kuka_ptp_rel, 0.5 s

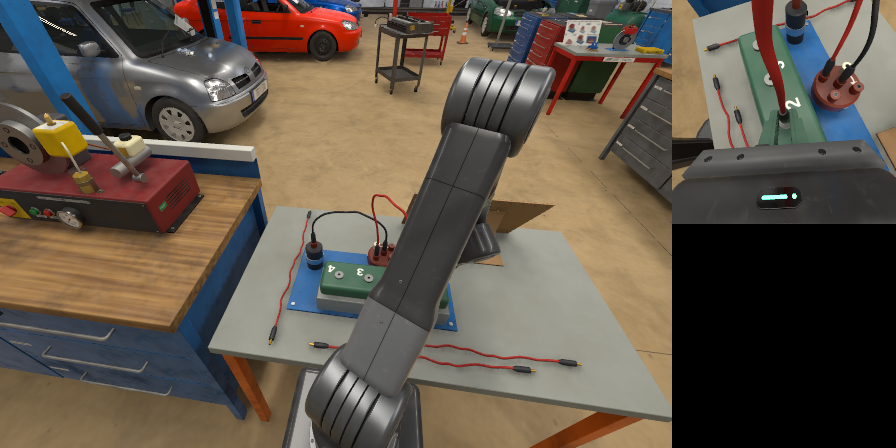R joints 28 45 95 47 60 -135, 452 -100 160, 17 63 -76, 97 -26 0, 15. Torso joints 541. Base. Camera -85 11 802, 74 11 -67, 14 -99 0

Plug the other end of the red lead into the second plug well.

PTP_REL {A1 0.10, A2 1.53, A3 -0.01, A4 0.60, A5 -0.99, A6 -1.34}
GRIP(0.0)
